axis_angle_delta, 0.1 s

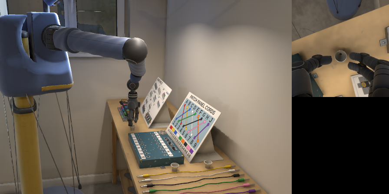R 485 -380 905, 0 0 -100, 60 80 0, 44, tips 0 -34 158, 15 33 160, -15 32 160. Base. Camera -224 -1920 1566, 45 85 -27, 89 -46 2

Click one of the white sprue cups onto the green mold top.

position: 0.0 -0.1 -0.4; gripper: 4.3; thumb: 0.0 0.0 0.0; index: 0.0 0.0 0.0; middle: 0.0 0.0 0.0
base: 0.0 0.0 0.0
